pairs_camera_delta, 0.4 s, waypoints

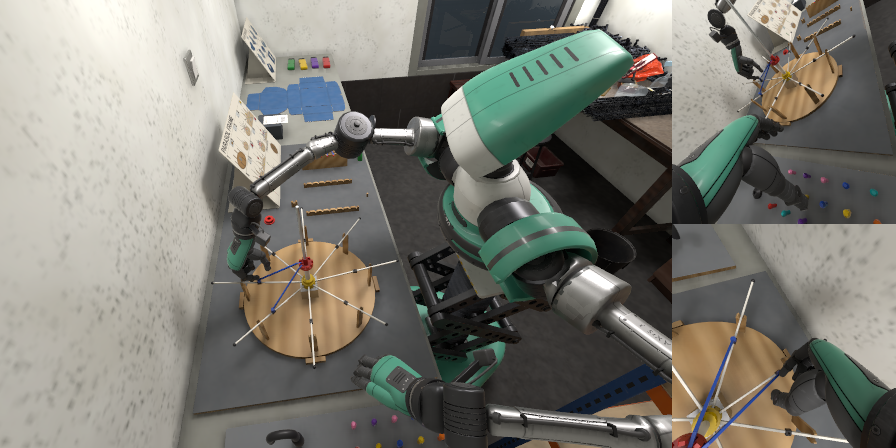R -201 129 837, 37 53 76, -76 65 -8, 12, tips 15 26 124, 16 63 125, 6 44 75, -10 40 66, -21 39 59. L 105 312 595, 2 69 72, 68 52 -52, 96, tips 15 12 123, 21 -106 124, 4 -106 125, -12 -107 122, -28 -104 102. Base. Camera 826, -2 -69 -73

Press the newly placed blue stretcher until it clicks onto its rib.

R: position x=+1 y=-3 z=-2 rotation rx=+0.5 ry=+0.1 rz=-0.1 grip=+4 thumb thumb_x=+0 thumb_y=+0 thumb_z=+0 index index_x=-2 index_y=+9 index_z=+1 ring ring_x=+0 ring_y=+0 ring_z=+0 little little_x=+0 little_y=+0 little_z=+0 | L: position x=-1 y=+0 z=+0 rotation rx=+0.0 ry=+0.0 rz=+0.0
